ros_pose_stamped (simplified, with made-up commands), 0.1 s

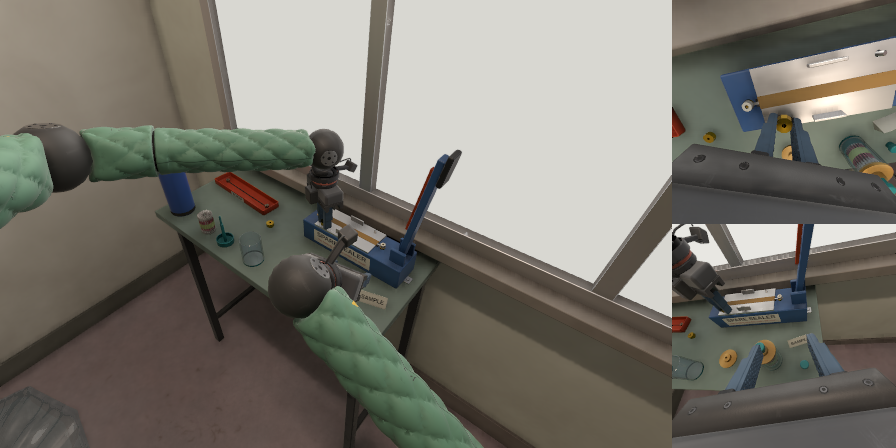R 656 -16 879, 78 -10 -62, -13 -99 0, 62. L 871 122 796, 0 0 -100, -67 -74 0, 20. Camera 198 -157 1408, 71 26 -65, 36 -93 1
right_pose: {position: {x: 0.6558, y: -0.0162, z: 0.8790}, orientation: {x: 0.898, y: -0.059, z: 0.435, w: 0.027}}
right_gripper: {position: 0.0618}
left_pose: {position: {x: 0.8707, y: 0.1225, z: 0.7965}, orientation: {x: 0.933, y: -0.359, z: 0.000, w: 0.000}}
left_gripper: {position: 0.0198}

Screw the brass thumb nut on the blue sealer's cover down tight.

right_pose: {position: {x: 0.6557, y: -0.0164, z: 0.8791}, orientation: {x: 0.898, y: -0.059, z: 0.435, w: 0.027}}
left_pose: {position: {x: 0.8709, y: 0.1232, z: 0.7966}, orientation: {x: 0.935, y: -0.355, z: 0.000, w: 0.001}}
left_gripper: {position: 0.0338}
